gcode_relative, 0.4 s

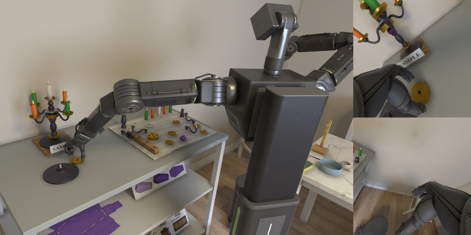R 483 -300 1184, 0 0 -100, 100 0 0, 81, tips 13 -10 103, 18 89 104, 3 90 105, -11 90 102, -24 88 86. L 282 721 850, 0 0 -100, -67 -74 0, 60, tips 13 -3 104, 20 -75 106, 5 -75 105, -8 -34 55, -18 -33 50. Base. Camera -803 594 1543, 87 -25 -42, -24 -97 9

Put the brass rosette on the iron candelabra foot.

T2 G91 G1 X-0.5 Y-0.8 Z-19.7 A-0.1 B0.6 C0.0 S59.6
